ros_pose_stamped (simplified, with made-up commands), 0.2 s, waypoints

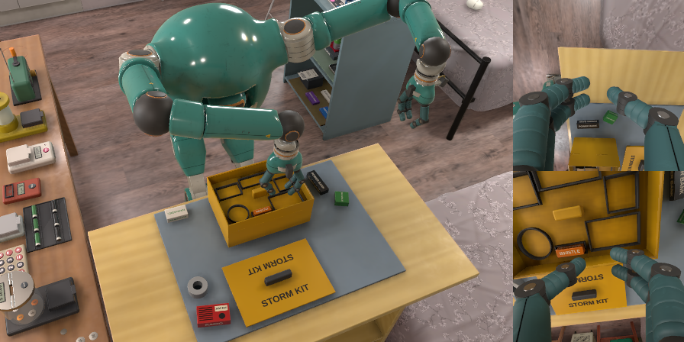R 477 28 871, -1 0 -100, 12 99 -1, 29, tips 0 -24 146, 12 21 147, -12 23 147. L 416 455 927, 0 1 -100, 100 0 0, 19, tips 0 19 145, 12 -18 146, -12 -17 147. Base. Camera 1184 -361 1893, -59 26 -76, 37 93 3
right_pose: {position: {x: 0.4771, y: 0.0279, z: 0.8707}, orientation: {x: -0.059, y: -0.998, z: 0.003, w: 0.003}}
right_gripper: {position: 0.0289}
right_thumb: {thumb_x: 0.0000, thumb_y: -0.0237, thumb_z: 0.1456}
right_index: {index_x: 0.0115, index_y: 0.0215, index_z: 0.1468}
right_middle: {middle_x: -0.0115, middle_y: 0.0231, middle_z: 0.1468}
left_pose: {position: {x: 0.4159, y: 0.4547, z: 0.9271}, orientation: {x: -0.709, y: -0.706, z: -0.003, w: 0.002}}
left_gripper: {position: 0.0193}
left_thumb: {thumb_x: 0.0000, thumb_y: 0.0187, thumb_z: 0.1450}
left_index: {index_x: 0.0115, index_y: -0.0180, index_z: 0.1462}
left_middle: {middle_x: -0.0115, middle_y: -0.0174, middle_z: 0.1466}
base: {forward: 0.0000, left: 0.0000, turn_left: 0.000}

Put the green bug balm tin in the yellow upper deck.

right_pose: {position: {x: 0.4745, y: 0.1162, z: 0.8678}, orientation: {x: -0.112, y: -0.994, z: 0.000, w: 0.000}}
right_gripper: {position: 0.0279}
right_thumb: {thumb_x: 0.0000, thumb_y: -0.0236, thumb_z: 0.1456}
right_index: {index_x: 0.0115, index_y: 0.0216, index_z: 0.1468}
right_middle: {middle_x: -0.0115, middle_y: 0.0229, middle_z: 0.1465}
left_pose: {position: {x: 0.4160, y: 0.4538, z: 0.9275}, orientation: {x: -0.709, y: -0.705, z: -0.003, w: 0.002}}
left_gripper: {position: 0.0195}
left_thumb: {thumb_x: 0.0000, thumb_y: 0.0178, thumb_z: 0.1448}
left_index: {index_x: 0.0115, index_y: -0.0181, index_z: 0.1462}
left_middle: {middle_x: -0.0115, middle_y: -0.0168, middle_z: 0.1465}
base: {forward: 0.0000, left: -0.0002, turn_left: 0.000}
